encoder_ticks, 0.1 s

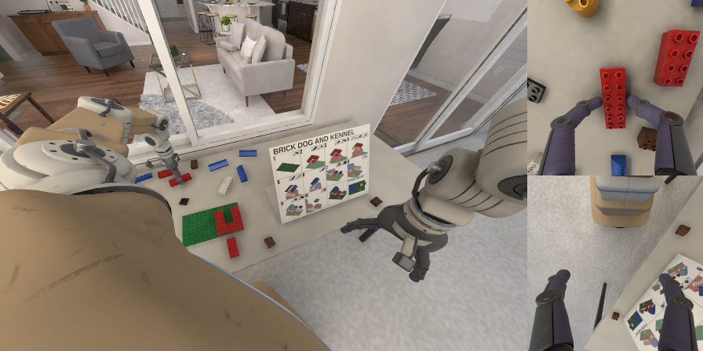R joints 115 -3 -106 95 -71 22 99, 345 -40 243, 0 0 -100, 0 100 0, 126, tips 0 -74 146, 0 74 147. L joints 52 76 -89 46 -56 18 -42, 218 703 20, 0 0 -100, 30 95 0, 35, tips 0 26 146, 0 -26 146. Torso joints 491. Base. Head 42 48. Camera 80 56 638, 49 44 -75, 67 -74 0
3359,2018,846,3134,1242,2300,3170,126,0,-74,146,0,74,147,2638,2914,1041,2568,1416,2254,1568,35,0,26,146,0,-26,146,491,0,0,2048,2525,2595

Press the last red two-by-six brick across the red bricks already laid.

3359,2018,845,3134,1242,2300,3170,126,0,-74,146,0,74,147,2638,2914,1041,2568,1416,2255,1568,14,0,20,146,0,-20,146,491,0,0,2048,2523,2595
